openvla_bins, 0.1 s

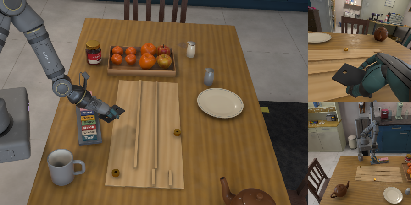R -158 41 1389, 32 35 88, 79 41 -45, 30, tips 13 10 105, 13 69 105, 5 38 53. Base. Camera 1027, 5 -76 -64

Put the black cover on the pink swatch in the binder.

118 119 137 129 113 115 49 128 128 128 128 128 128 128 128 128 128 128 128
